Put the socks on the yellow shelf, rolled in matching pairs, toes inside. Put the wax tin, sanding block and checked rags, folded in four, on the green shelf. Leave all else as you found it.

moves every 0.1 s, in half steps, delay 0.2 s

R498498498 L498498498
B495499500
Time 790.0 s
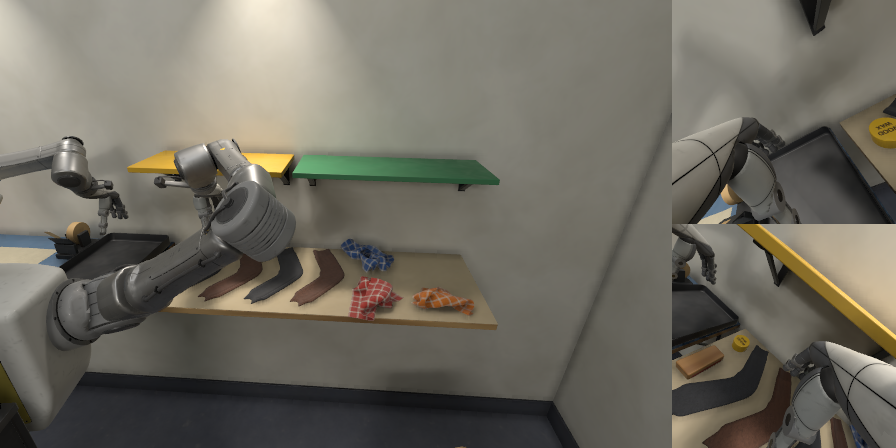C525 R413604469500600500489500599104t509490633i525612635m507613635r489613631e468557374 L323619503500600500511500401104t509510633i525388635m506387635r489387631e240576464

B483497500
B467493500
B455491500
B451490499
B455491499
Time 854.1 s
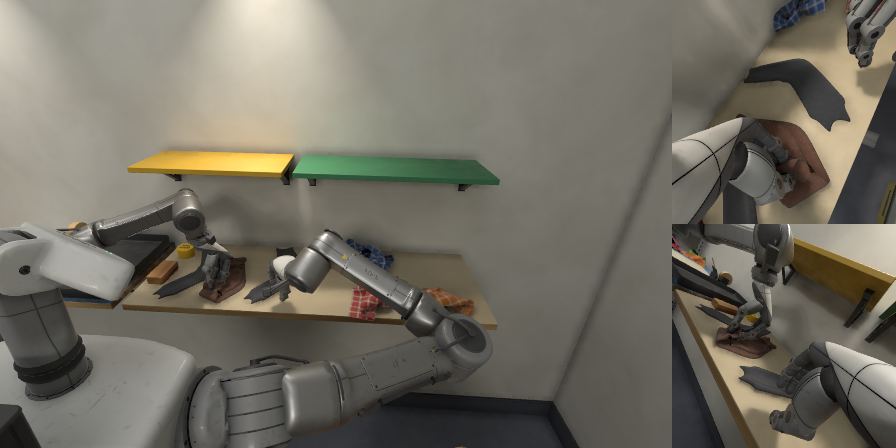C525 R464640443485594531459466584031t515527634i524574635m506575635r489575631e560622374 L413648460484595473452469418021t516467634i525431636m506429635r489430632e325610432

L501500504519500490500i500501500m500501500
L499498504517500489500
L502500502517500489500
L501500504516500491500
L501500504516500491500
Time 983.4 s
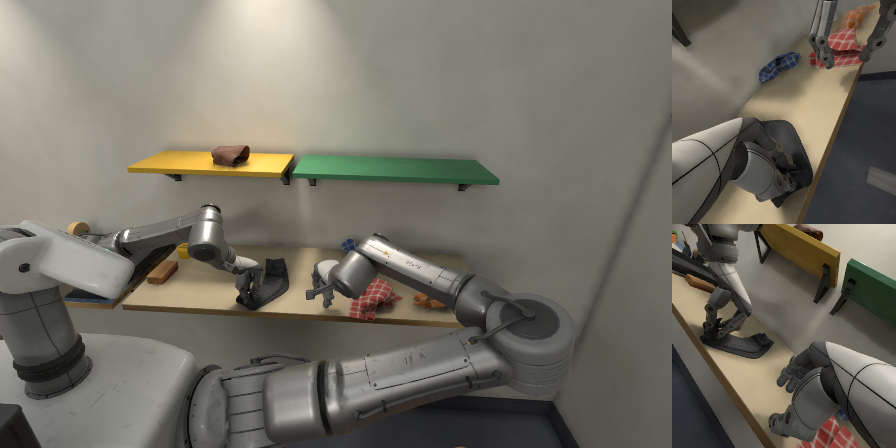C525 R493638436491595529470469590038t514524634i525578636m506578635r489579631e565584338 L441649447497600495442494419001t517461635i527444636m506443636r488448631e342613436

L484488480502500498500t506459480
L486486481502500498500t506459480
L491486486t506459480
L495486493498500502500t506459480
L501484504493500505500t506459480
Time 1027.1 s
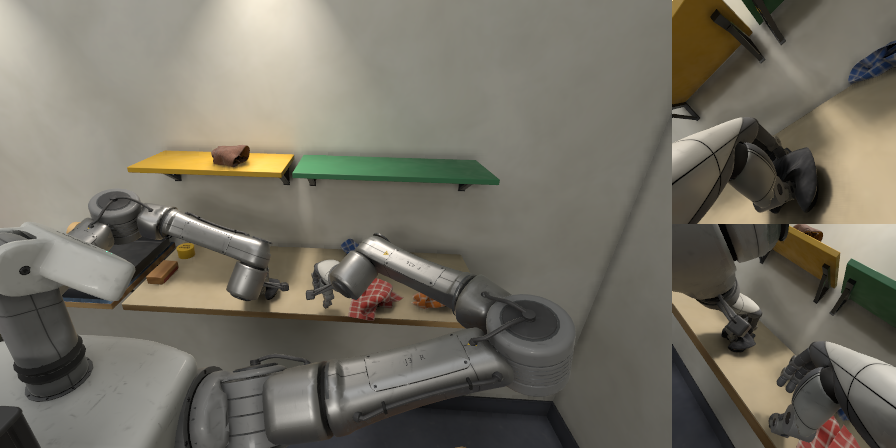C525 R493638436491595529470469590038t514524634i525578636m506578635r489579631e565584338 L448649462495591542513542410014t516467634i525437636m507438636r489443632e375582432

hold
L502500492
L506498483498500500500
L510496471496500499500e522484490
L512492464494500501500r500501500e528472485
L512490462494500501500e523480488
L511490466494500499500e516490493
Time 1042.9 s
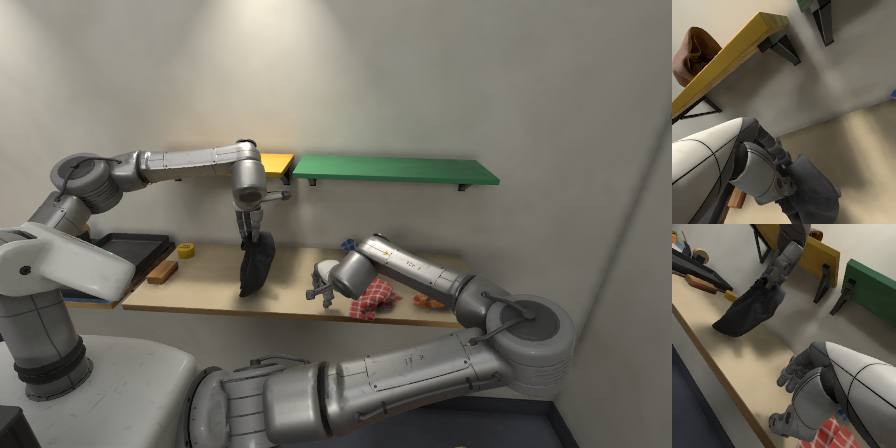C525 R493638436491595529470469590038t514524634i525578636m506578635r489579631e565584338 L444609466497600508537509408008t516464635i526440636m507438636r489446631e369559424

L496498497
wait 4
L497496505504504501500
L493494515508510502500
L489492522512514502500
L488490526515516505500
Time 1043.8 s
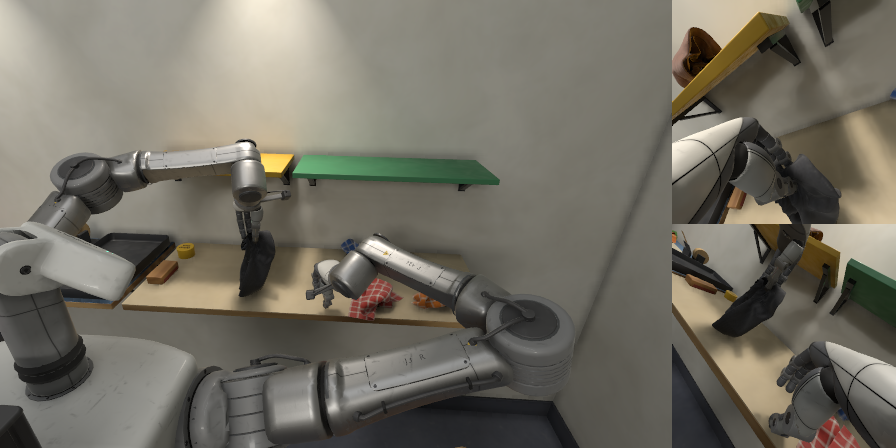C525 R493638436491595529470469590038t514524634i525578636m506578635r489579631e565584338 L444609467496599510535510407008t516464635i526440636m507438636r489446631e368559424

L488490528517520506500
L488492528518520504500
L486494530516518501500
L488496528514516501500
L488498526514516501500
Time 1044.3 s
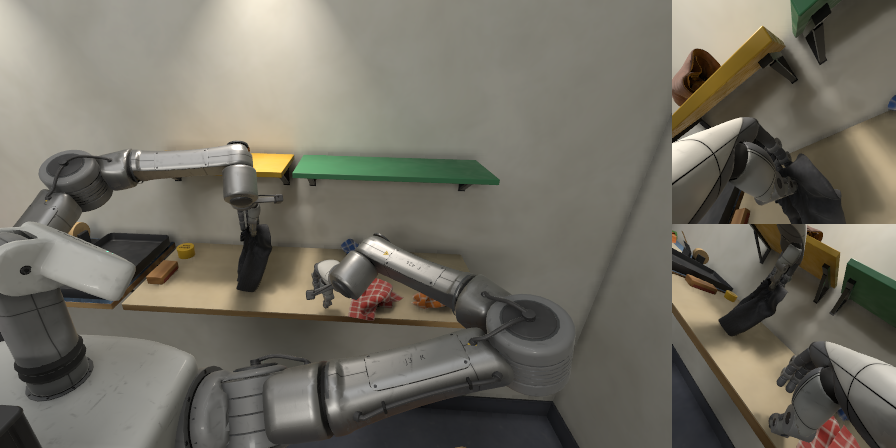C525 R493638436491595529470469590038t514524634i525578636m506578635r489579631e565584338 L442608475495597523521523405008t516464635i526440636m507439636r489446631e363558424

L489500524514516501500
L487504524512514501500
L489506522510512500500
L490508516508510500500
L494510509506506499500
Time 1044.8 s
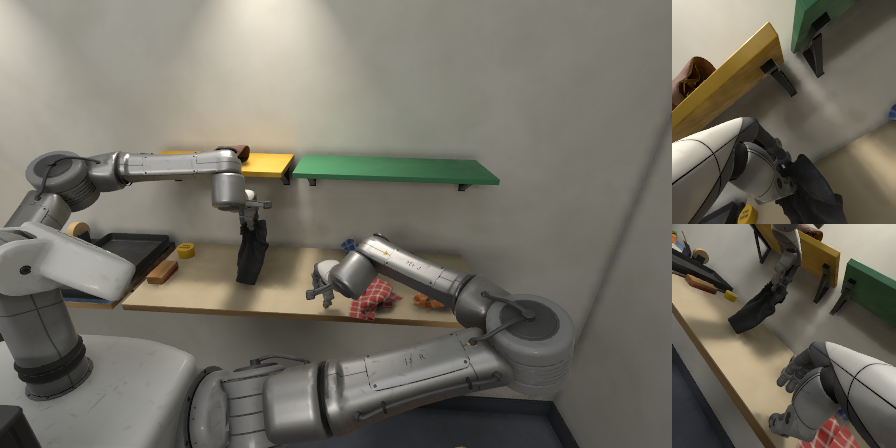C525 R493638436491595529470469590038t514524634i525578636m506578635r489579631e565584337 L439608483498593536505536407008t516464635i526440636m507439636r489447631e355559425

L496512501
L498514498500502500500
L499518494498500500500
L498522491496500499500
L498524489494500501500
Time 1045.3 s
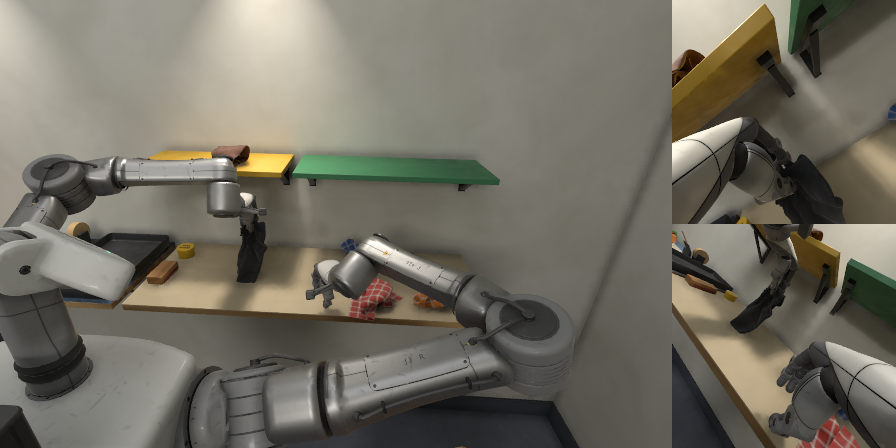C525 R493638436491595529470469590038t514524634i525578636m506578635r489579631e565584337 L438612485500592539501539408008t516464635i526440636m507439636r489447631e353561426

L499526487492500500500
L502526480490500500500
L504528472488500499500
L504528464488500499500
L504528460486500499500
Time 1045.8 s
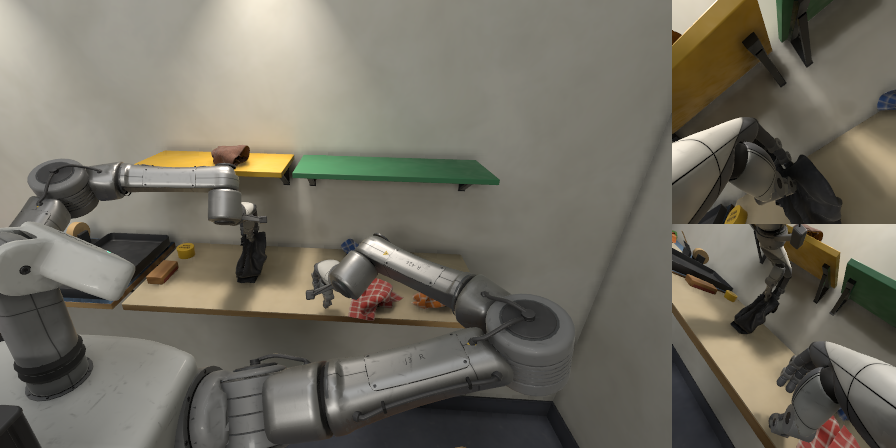C525 R493638436491595529470469590038t514524634i525578636m506578635r489579631e565584337 L439619482500595532501532405008t516464635i526440636m507439636r489447631e354564428

L504524462486500499500
L504518470490500500500
L501508484494500501500
hold
hold
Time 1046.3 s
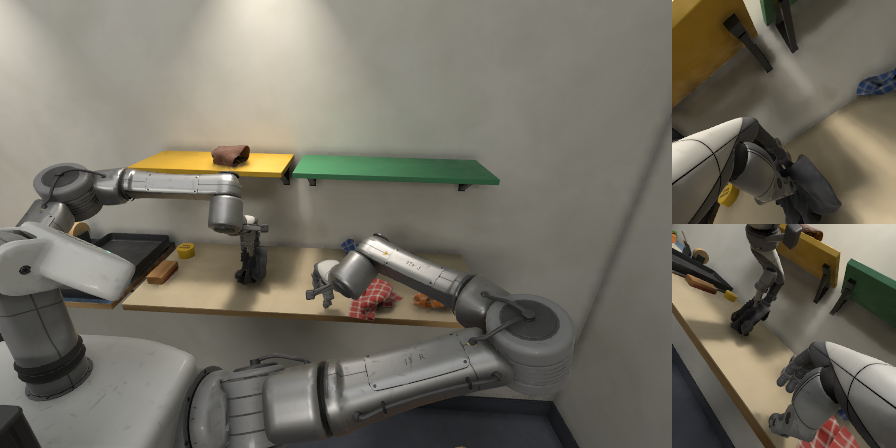C525 R493638436491595529470469590038t514524634i525578636m506578635r489579631e565584337 L441626473500598522502522402008t516464635i526440636m507439636r489447631e355566429

hold
L498498498
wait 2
L500502492496498499500
L503508484492496498500
L507516477486494499500
L510522471482494500500
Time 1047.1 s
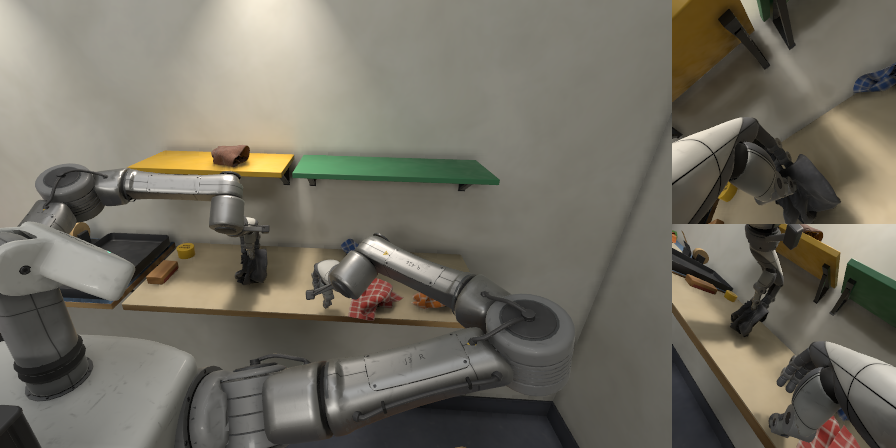C525 R493638436491595529470469590038t514524634i525578636m506578635r489579631e565584337 L441627471500598518503518402008t516464635i526440636m507439636r489447631e356567429

L511524468478492499500
L511526466476490497500
L509524467476490497500
L508522473478492497500
L509518477480492498500
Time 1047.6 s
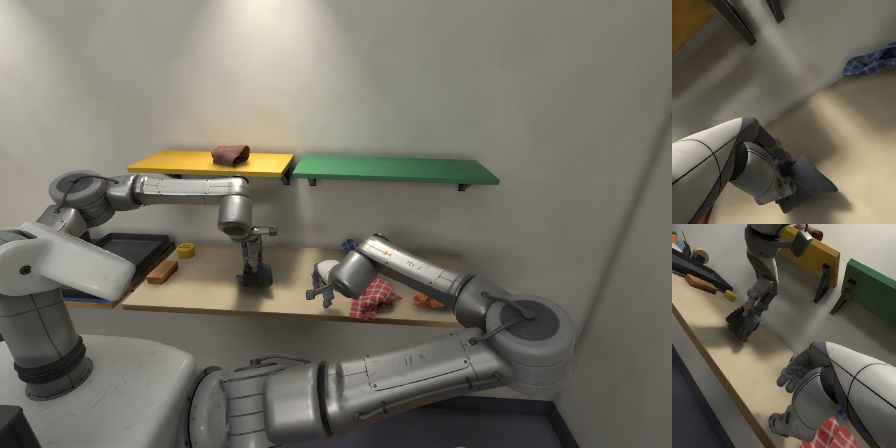C525 R493638436491595529470469590038t514524634i525578636m506578635r489579631e565584338 L444634462501600498511498401008t516464635i526440636m507439636r489447631e360571431

L506516481480492498500
L504514482480492496500
L504514482480492496500
L504512482480492496500
L505512485482492496500
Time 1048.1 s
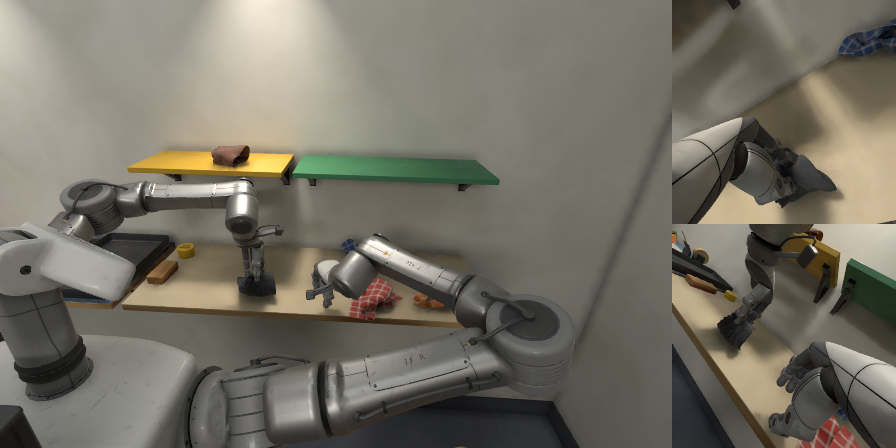C525 R493638436491595529470469590038t514524634i525578636m506578635r489579631e565584338 L447639457504598480518480404008t516464635i526440636m507439636r489447631e362577432

L502510488482492496500
L502512490482492496500
L500512492485494495500
L499512494485494495500
L498514498485494495500
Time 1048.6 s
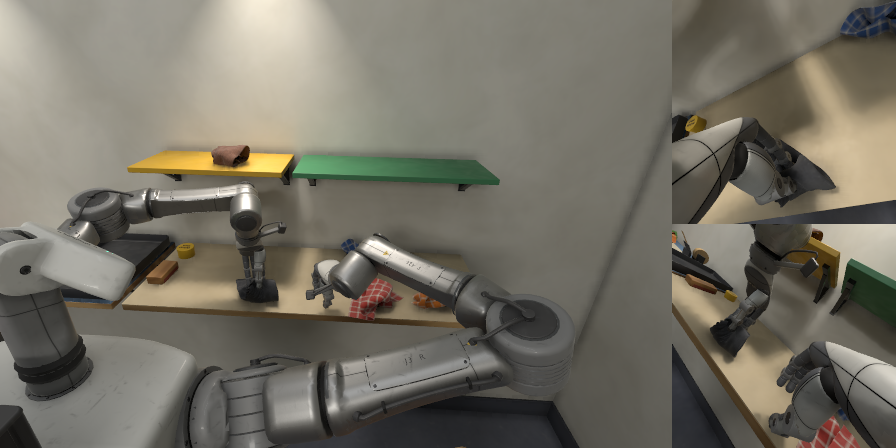C525 R493638436491595529470469590038t514524634i525578636m506578635r489579631e565584337 L448642454509594466523465409007t516463635i526440636m507439636r489447631e363581434

L498516502487494495500
L496516501489496496500
L496516501490496498500
L496510499494498499500
hold
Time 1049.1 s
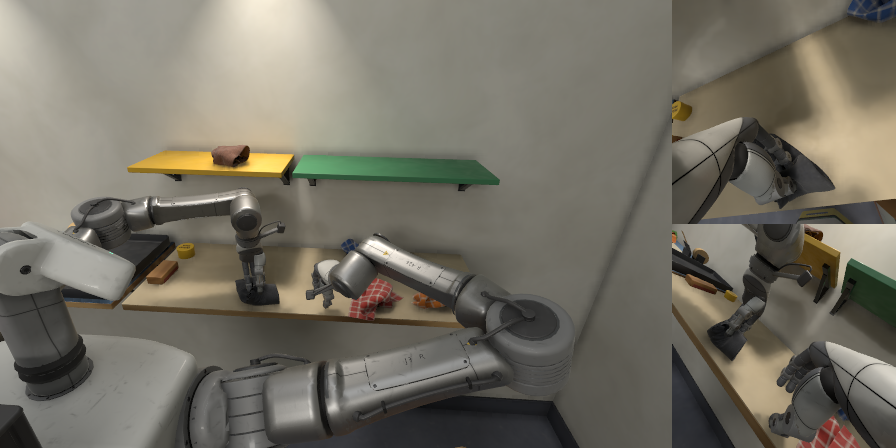C525 R493638436491595529470469590038t514524634i525578636m506578635r489579631e565584337 L448646453515588455526453416007t516463635i526441636m507439636r489447631e362588435

hold
L498496500512500502500
L498494500523498507500t500497499i499501500m500500499r500498501
L498494498529498508500t500502499i500495500m500495500r500490501
L498494498530500511500t499506499i499489500m500490500r500482501
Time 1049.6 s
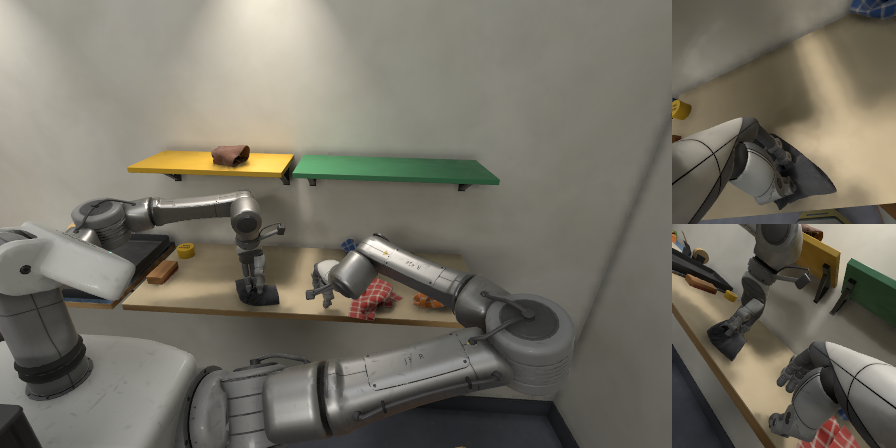C525 R493638436491595529470469590038t514524634i525578636m506578635r489579631e565584337 L448647454513591461528459413007t516463635i525440636m507439636r489446631e362586435

L496496499530500511500t499507499i500488499m500490500r500485500
L496496499531500509500t499506499
L496496497529500508500t500503500i500497500r500496499
L498496498529500510500
L498498498530500511500r500499500
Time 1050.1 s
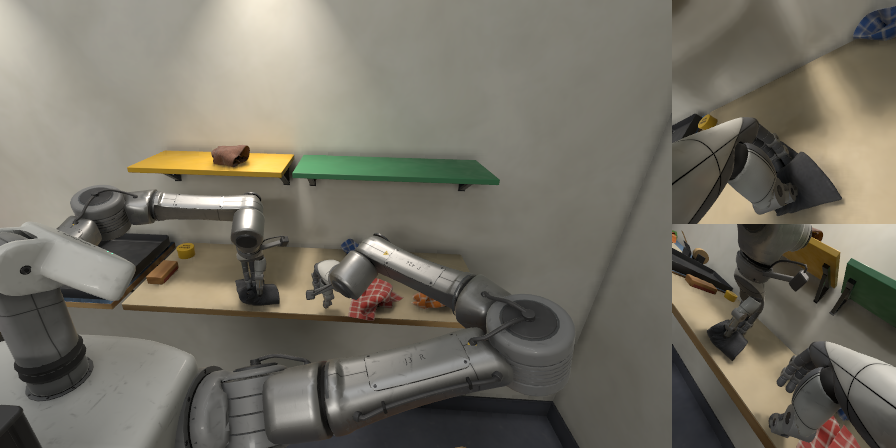C525 R493638436491595529470469590038t514524634i525578636m506578635r489579631e565584338 L447646455505599488530487406027t515471634i525428635m507428635r488429631e366578433

L498498498529500510500t500499500
L496498497517500506500
hold
Lt500499500
hold
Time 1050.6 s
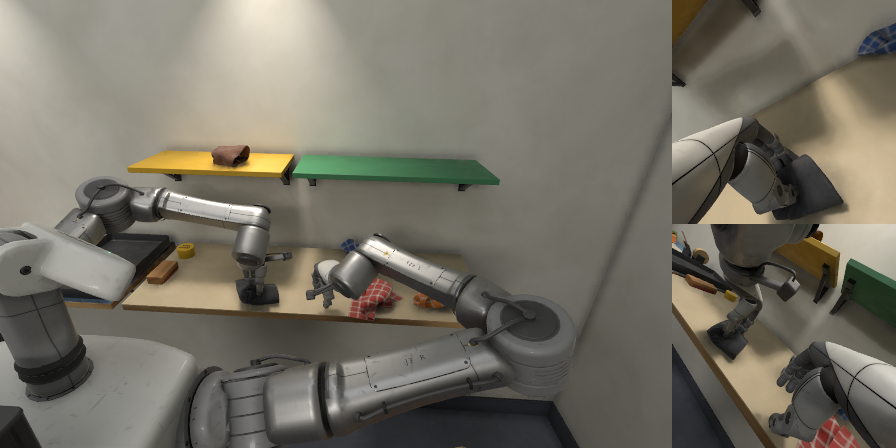C525 R493638436491595529470469590038t514524634i525578636m506578635r489579631e565584338 L447646456499600506530507405026t515471634i525428636m507428635r488428631e372574430

hold
hold
L498494498t500502500i500498500m500498500r500497500
L499488496t499506500i500494500m500494500r500494500
L500482492t498511500i500491500m500491500r500491500
L500478490t498512500i500490500m500490500r500490500
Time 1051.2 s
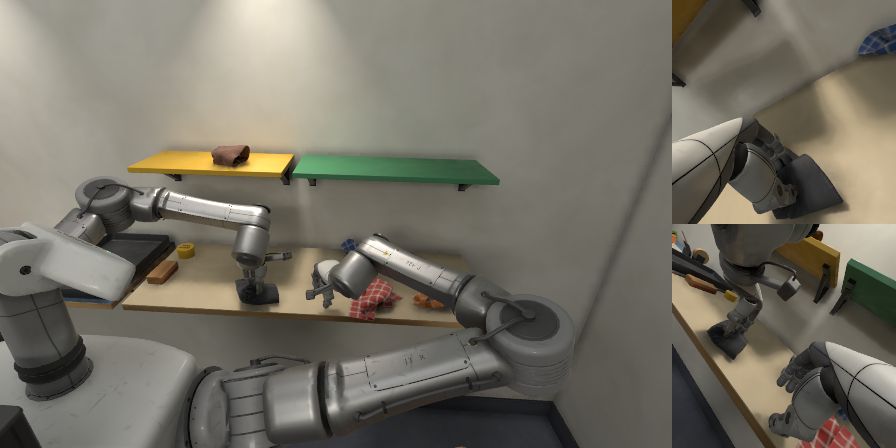C525 R493638436491595529470469590038t514524634i525578636m506578635r489579631e565584338 L447645455499600506530506405030t515472634i525426636m507426635r488425631e372573430

L500476492t499507500
L500476492
L500480492498500500500
L499486494
L498492498
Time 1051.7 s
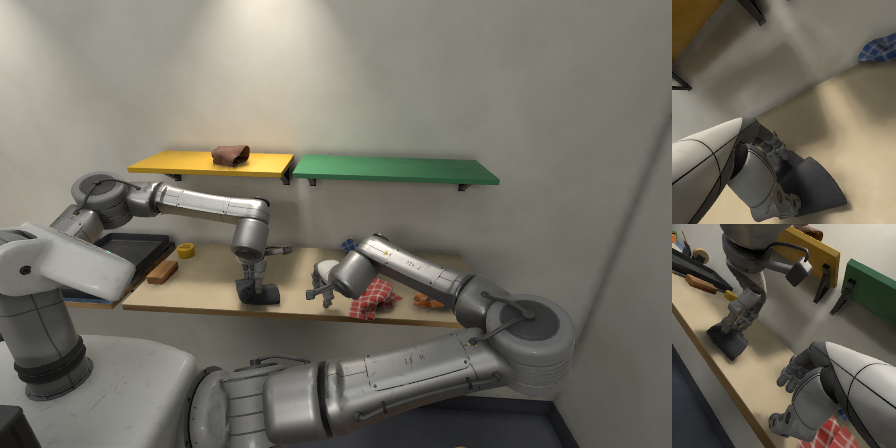C525 R493638436491595529470469590038t514524634i525578636m506578635r489579631e565584338 L447640453499600506530506405050t513483634i525416636m507416635r488415631e372570429

hold
L498498498
hold
Li500499500
L499502496504500501500t499504500i500496500m500496500r500496500
L497508495506500501500t499507500i500492500m500493500r500493500
L497512493508500502500
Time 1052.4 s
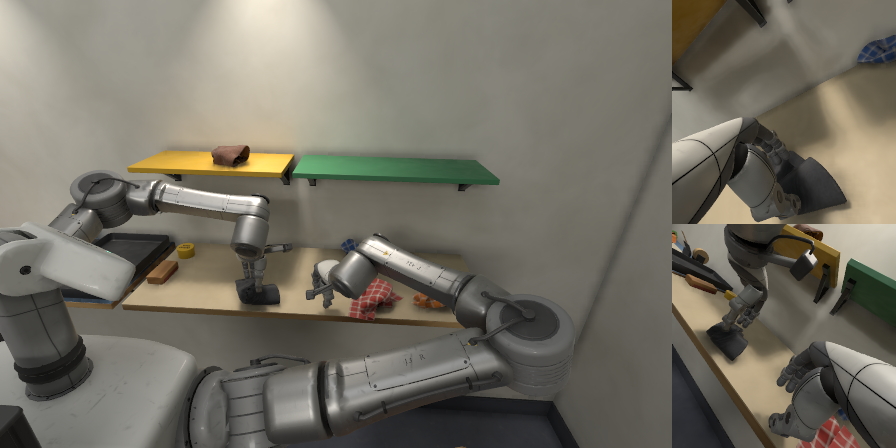C525 R493638436491595529470469590038t514524634i525578636m506578635r489579631e565584338 L448639453498600506530506405052t513483634i525415636m507415635r488415631e372570429

L498516491510500502500
L498516491509500504500
L498518491509500504500
L499518494508500502500
L499518496506500501500
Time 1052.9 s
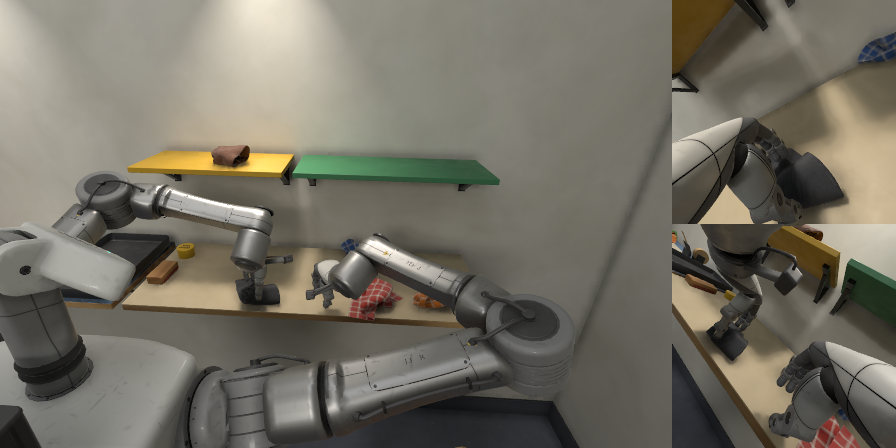C525 R493638436491595529470469590038t514524634i525578636m506578635r489579631e565584338 L447644452496599514530515406064t512489634i525408636m507409635r488409631e375570428

L498518498504500501500
L498518498504500501500
L498514498504500501500
L498510498
L498504498502500500500
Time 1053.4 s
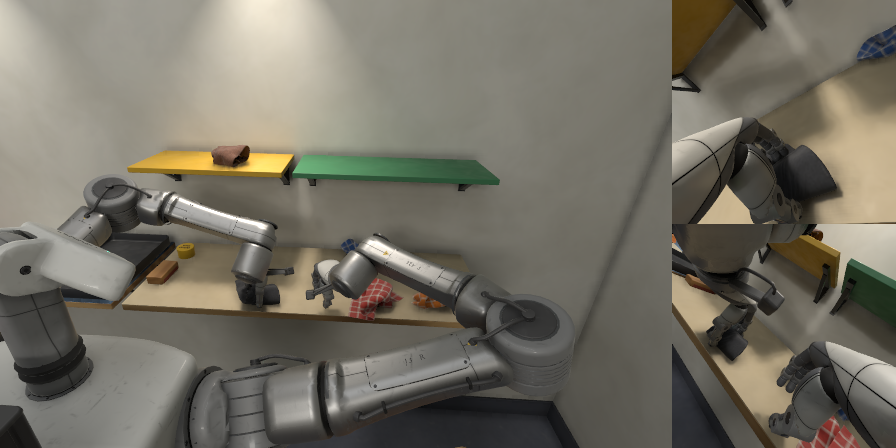C525 R493638436491595529470469590038t514524634i525578636m506578635r489579631e565584338 L448649452495598518530519407064t512489634i525408636m507409635r488409631e378572429

hold
hold
L498500498504500501500t501495500i500502500m499504500r500503500
L498502498506500501500t501492500i500505500m499507500r500507500
L498502498507500504500t502489500i500509500m500510500r500510500
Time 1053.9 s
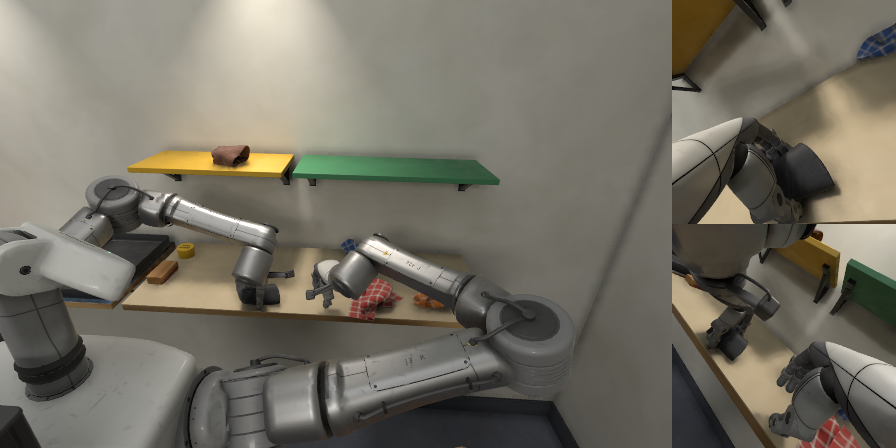C525 R493638436491595529470469590038t514524634i525578636m506578635r489579631e565584338 L448649452494598520530520407064t512489634i525409636m507410635r488409631e379572428

L498502498507500504500t502489500i500511500m500511500r500511500
L498502498510500502500t502490500i500511500m500511500r500511500
L496502497510498502500t502490500i500511500m500511500r500511500
L496502499508498502500t502491500i500511500m500511500r500511500
L498500498508500502500t502490500i500507500m500506500r500506500
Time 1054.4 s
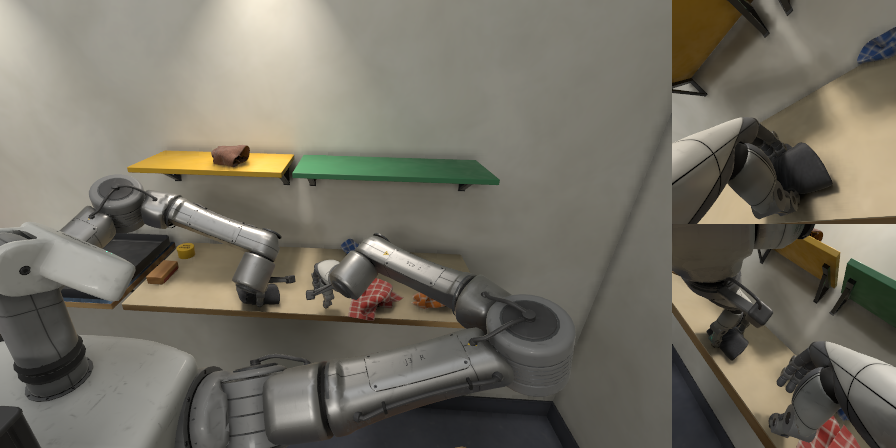C525 R493638436491595529470469590038t514524634i525578636m506578635r489579631e565584338 L448649451493596525529526408037t514477634i525422636m506424636r488423632e381572428

L498500498507500504500t501495500i500507499m500505499r500505500
L499500496507500504500
L498500498508500502500i500502500m500501500r500503500
L498500498508500502500t501488497i499507498m500504499r500505500e519490490
L498500498508500502500t502476491i498513495m500507497r500505500e524484485
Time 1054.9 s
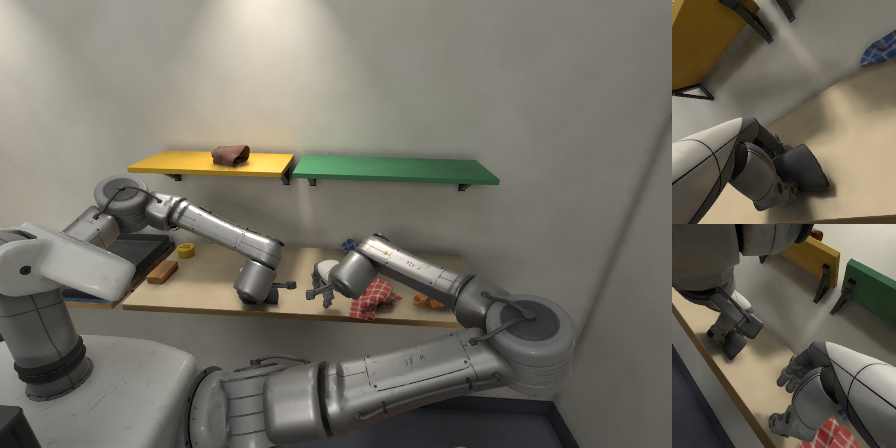C525 R493638436491595529470469590038t514524634i525578636m506578635r489579631e565584338 L448650451490594532529533410018t516467634i525433635m506433635r488433632e385571426

L498500498510500502500t503473489i498516494m500509496r500505500e524484485
L499498496507500504500t501481493i498511496m500506498
L499498496507500504500t501485495i499510497
L498500498508500502500t500492498i499506499m499503500
L498500498508500502500t500493498r500502500
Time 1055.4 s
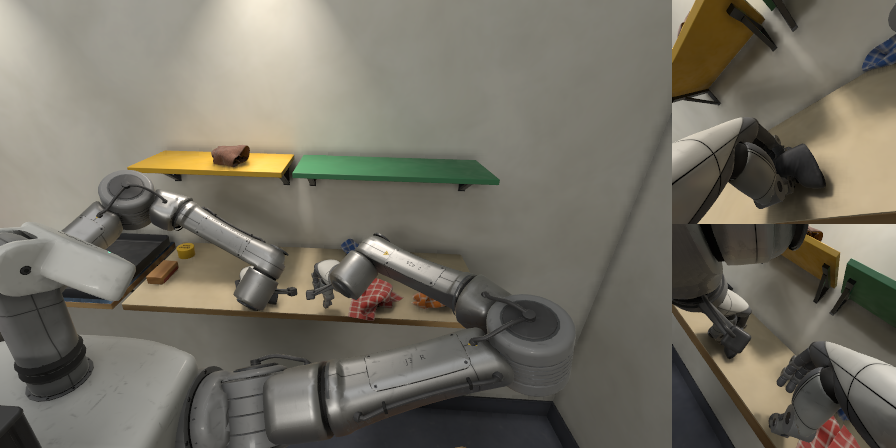C525 R493638436491595529470469590038t514524634i525578636m506578635r489579631e565584338 L448650451488591539528540413007t517460633i524436634m507436634r488439632e390568423

L498498498506500501500t500498500i499504500m500502500
L498498498506500501500t499504501i500501500m500501500r500502500
Lt499503501r500502499
Lt500501501
L498500498
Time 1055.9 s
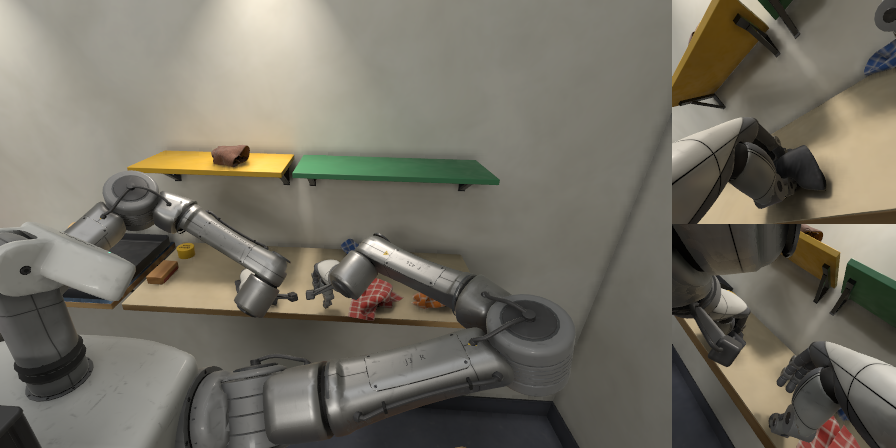C525 R493638436491595529470469590038t514524634i525578636m506578635r489579631e565584338 L448650451487589544527545415011t516463634i525436636m506436635r488441632e392568422

hold
Lt500499500i500503500m500502500r500501500
L498496500494500499500t500494498i499506499m500504499
L496492501487498495500t501489496i499509497m500505498
L495486503481498494500t501487496m500505498r500502500
L495482505477498493500t501490497
L495482505475498491500t501490497i499506498
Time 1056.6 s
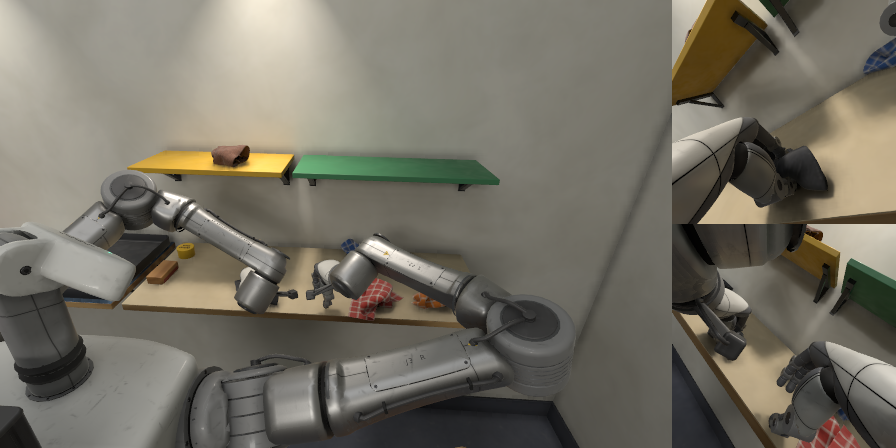C525 R493638436491595529470469590038t514524634i525578636m506578635r489579631e565584338 L447649451488592538529539413008t516462634i525438635m506438635r488442631e388567423

L495486505473498490500t501489497
L494488507473498490500t501490497
L492488507473498490500t501490497
L492490507473498490500t501491497m500503499
L494490507473498490500t501491497i499505498
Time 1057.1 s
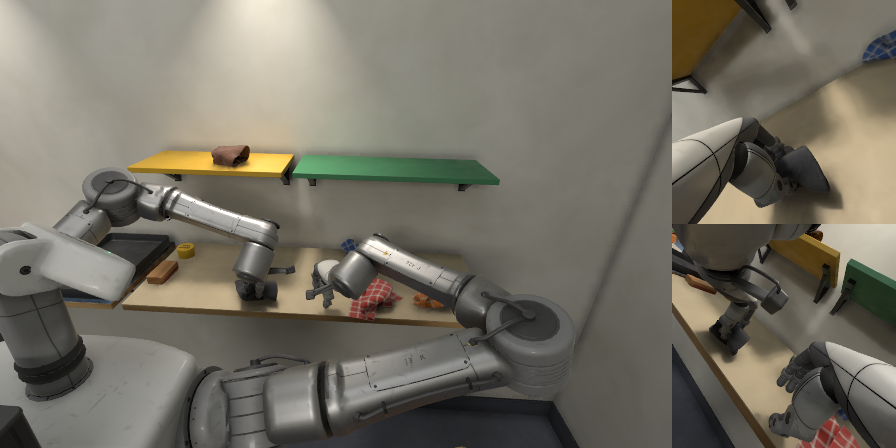C525 R493638436491595529470469590038t514524634i525578636m506578635r489579631e565584338 L447646452495599515533516407008t516462634i525438635m506438635r488444631e376568427

L494492509473496490500t501491498i499505499
L492494509472496488500t501491498
L492496509474496488500t501491497
L492496509474496488500t501491497
L492498511474494488500t501493498i499504498r500501500
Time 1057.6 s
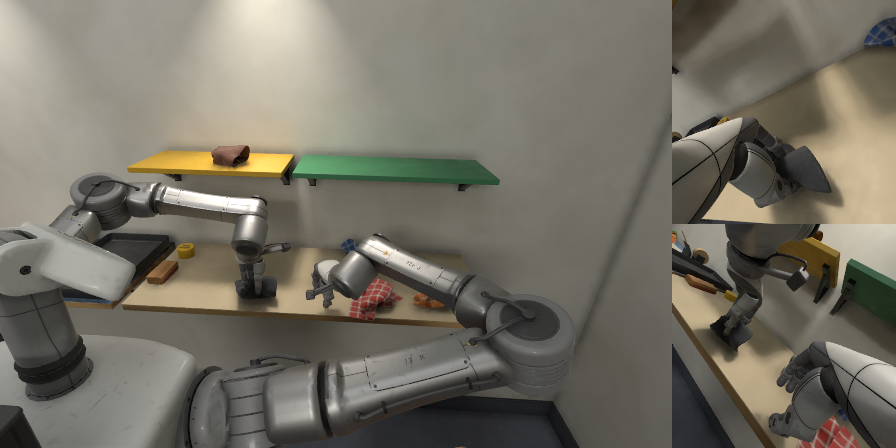C525 R493638436491595529470469590038t514524634i525578636m506578635r489579631e565584338 L446644454504599490536489407008t516463634i525439636m506438635r488444631e367573431

L489500512474494488500t500494499i499503499m500502500
L489500514474494488500
L489502514474492488500
L490502510478494489500i500503499
L490502508483496492500t501495499
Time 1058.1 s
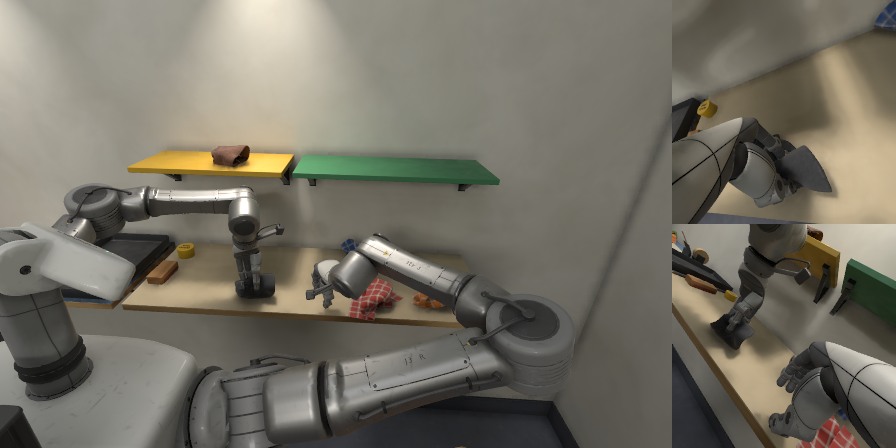C525 R493638436491595529470469590038t514524634i525578636m506578635r489579631e565584337 L445644456515593467538463415009t516464635i525438636m507439636r488444632e361581434

L493504505489498494500
L495508503493498496500t501496499
L496510501495500497500i500502500r500501500
L496510501
Lt501496499
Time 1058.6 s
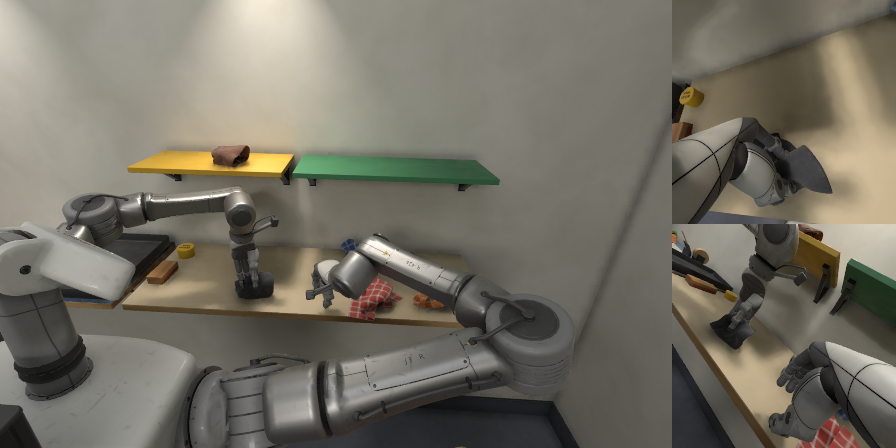C525 R493638436491595529470469590038t514524634i525578636m506578635r489579631e565584337 L443645458522587456538451421009t516464635i525439635m507439636r488444632e358585435

hold
hold
L498496498511500504500
L498494500522500511500t500498500i500499500m500499500r500497500
L498494498528500514500t500502500i500494500m500494500r500492500
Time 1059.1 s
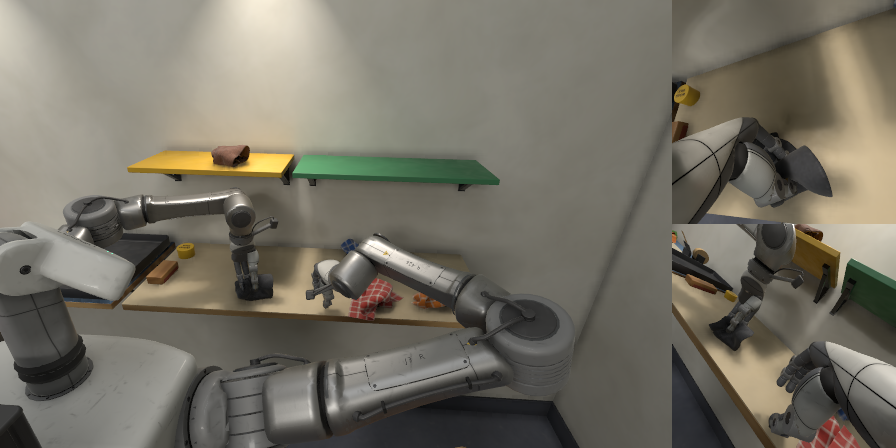C525 R493638436491595529470469590038t514524634i525578636m506578635r489579631e565584337 L443647458522587456538451421010t516465635i525439636m507439636r488445632e358586435

L496494497528500514500t499506499i499490499m500490499r500487500
L496496497528500512500t499506499i499491499m500490499r500490499
L498494500528500512500t499505499m500494500r500491500
L498496500528500514500t500502500i500498500r500494500
L498496498528500514500
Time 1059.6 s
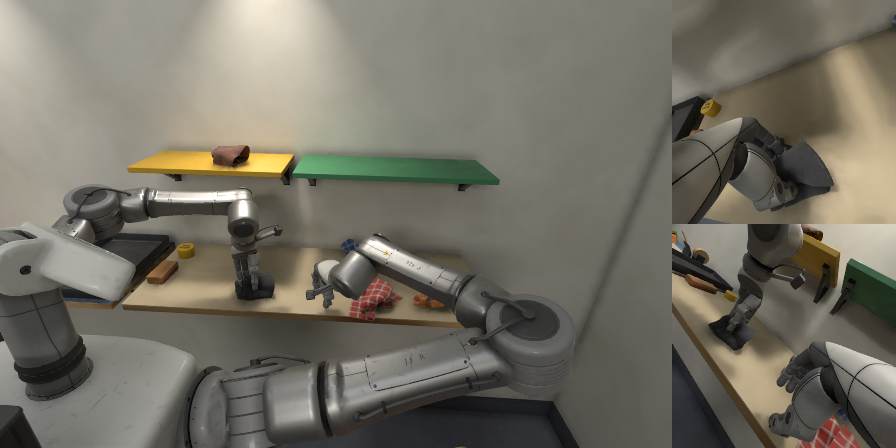C525 R493638436491595529470469590038t514524634i525578636m506578635r489579631e565584338 L442646459511597479542476412025t515470634i525429635m507429635r488433631e363577432

L496496497528500514500
L496496497526500512500
L498496500517500508500
hold
hold
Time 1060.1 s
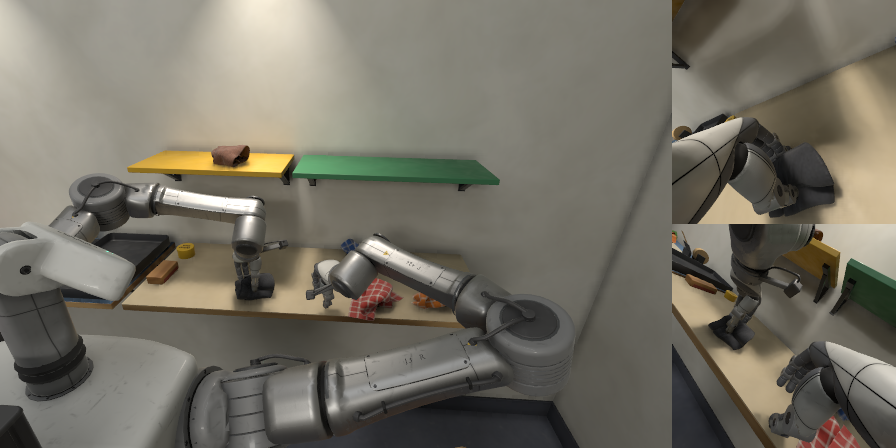C525 R493638436491595529470469590038t514524634i525578636m506578635r489579631e565584338 L442646460500600503543503410028t515472634i525428635m507427635r488428631e370571430

hold
hold
L499492496t500502500i500497500m500497500r500497500
L499486494t499506500i500494500m500494500r500493500
L502482492t499509500i500490500m500491500r500490500
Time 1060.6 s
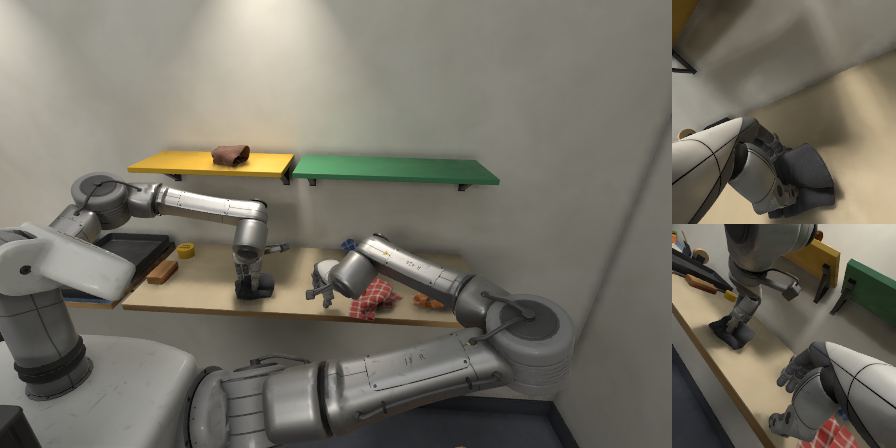C525 R493638436491595529470469590038t514524634i525578636m506578635r489579631e565584338 L442645460499600504543504410028t515472634i525427635m507427635r488427631e370571429

L502480490t498510500i500490500m500490500r500490500
L502478490502500500500
L500476490
L500480492
L499486494
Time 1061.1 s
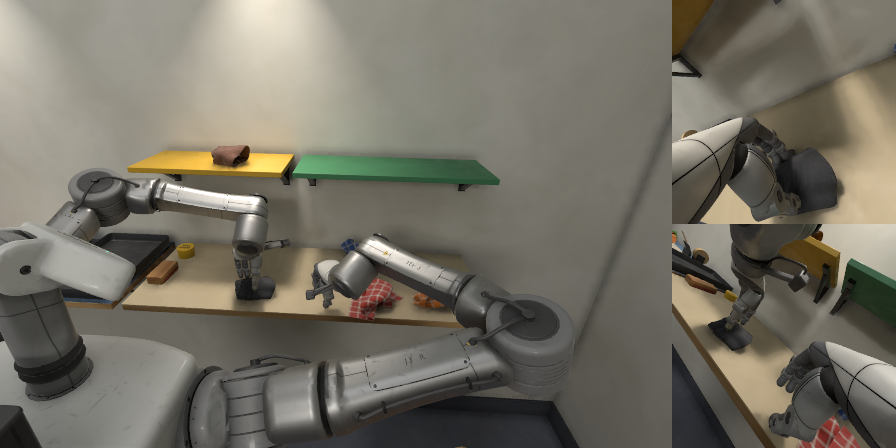C525 R493638436491595529470469590038t514524634i525578636m506578635r489579631e565584338 L443640458499600505543505410051t513483634i525415635m507415635r488415631e371568428

L501492496
hold
L498498498
hold
hold
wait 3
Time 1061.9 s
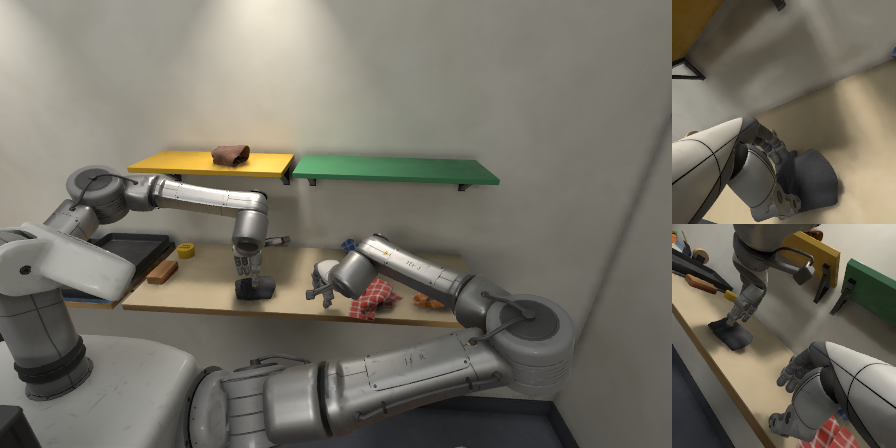C525 R493638436491595529470469590038t514524634i525578636m506578635r489579631e565584338 L443639458498600505543505410052t513483634i525415635m507415635r488415631e371567428

L496502501502500502500
L493506505504502503500t499503500i500497500m500497500r500496500
L490508508506504501500t499507500i500493500m500494500r500493500
L488512510508504502500i500494500
L490514508505502503500
L493514505505502503500
L496516501
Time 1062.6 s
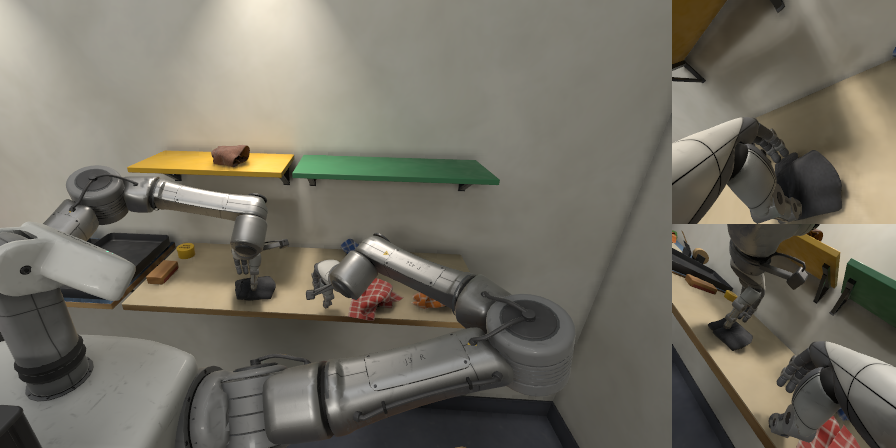C525 R493638436491595529470469590038t514524634i525578636m506578635r489579631e565584338 L441641460496600509541510409064t512489634i525409635m507409635r488409631e371567428

L496520499
L498522498502500500500
L498522498
L498518498
L498514498
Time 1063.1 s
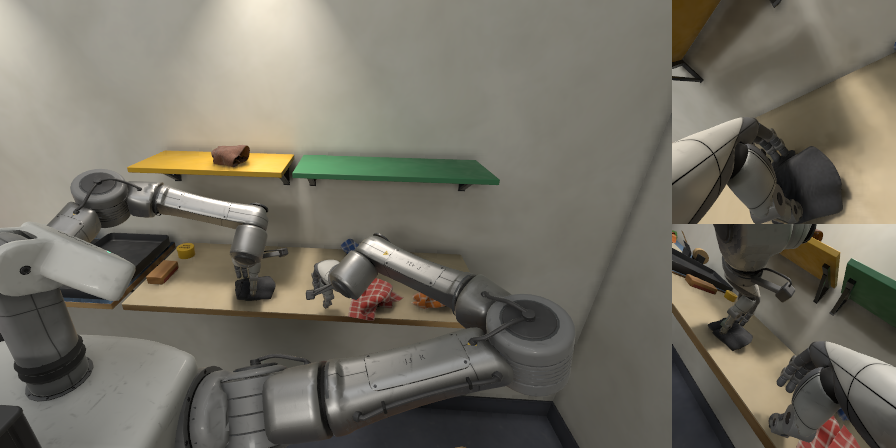C525 R493638436491595529470469590038t514524634i525578636m506578635r489579631e565584338 L440647461495599511540512409065t512490634i525409635m507409635r488408631e372570429

hold
L498502498t500500499
L498500498502500500500
hold
hold
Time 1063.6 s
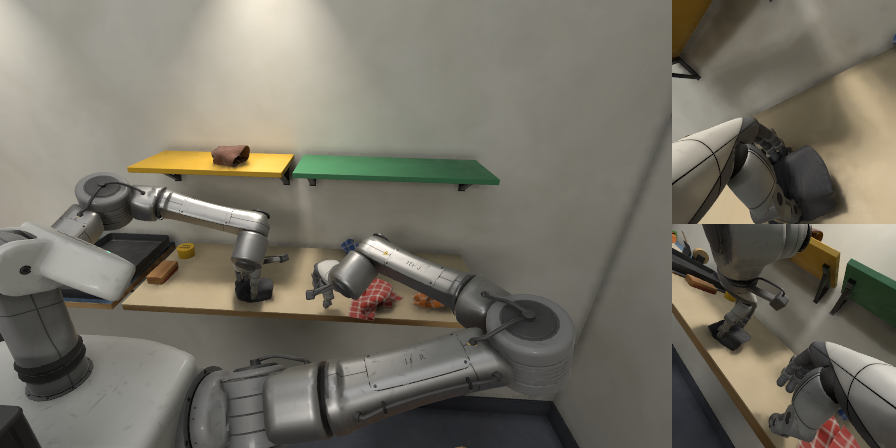C525 R493638436491595529470469590038t514524634i525578636m506578635r489579631e565584338 L441649461495599511540512409064t512490634i525409635m507409635r488408631e372571429

hold
hold
hold
Lt500500501
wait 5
L498500498504500501500t500499500i500502500m500502500r500502500
L499500496506500501500t501496500i500505500m500505500r500505500
L499500496507500504500t501493500i500509500m500509500r500508500
L499502496507500504500t502490500i500511500m500511500r500510500
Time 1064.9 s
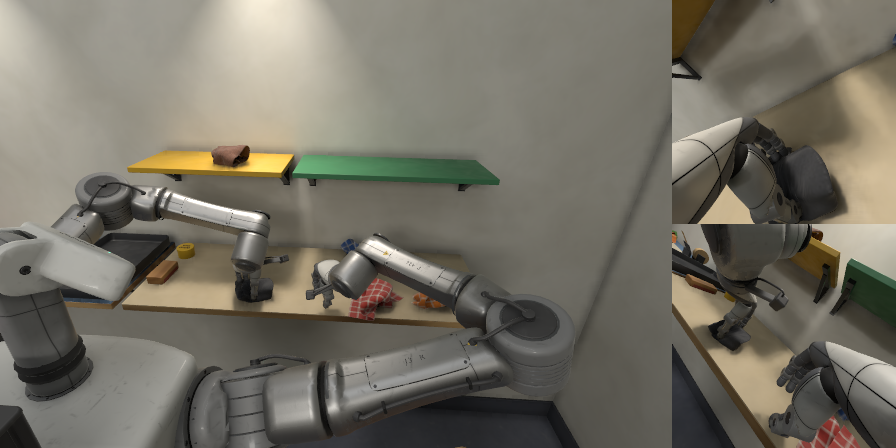C525 R493638436491595529470469590038t514524634i525578636m506578635r489579631e565584338 L441649461495599513540514410063t512489634i525410635m507410635r488409631e373571429

L499502496507500504500t502489500i500511500m500511500r500511500
L499502496507500504500t502490500i500511500m500511500r500512500
L499502496507500504500t502490500i500511500m500511500r500512500
L499500496507500504500t502490500i500511500m500511500r500511500
L499500496508500502500t502490500i500505500m500506500r500505500
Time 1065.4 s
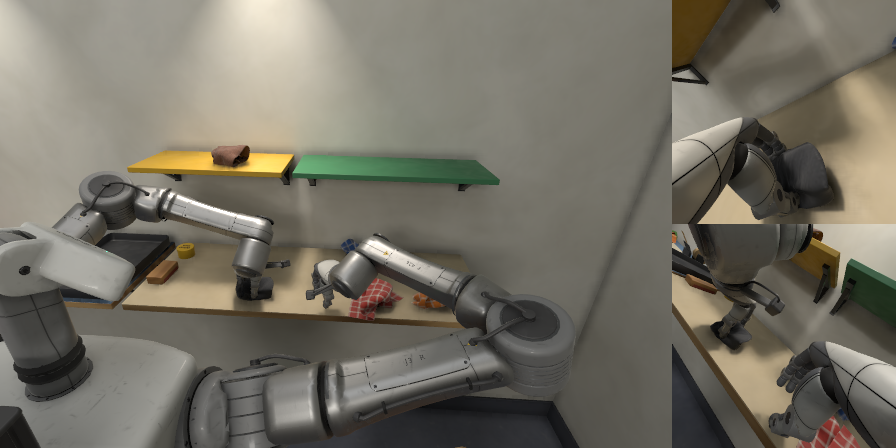C525 R493638436491595529470469590038t514524634i525578636m506578635r489579631e565584338 L441649460492598518540520410038t514478634i525424635m507424636r488423632e376570428

L499502494508500502500t501496500m500501500r500505500
L499500496507500504500t501487496i499509497m500505498r500506500
L499500496507500504500t502475491i498518494m499510496r500508500
L499502496507500504500t503468486i497521492m499513495
L501500494507500504500t502473489i498517494
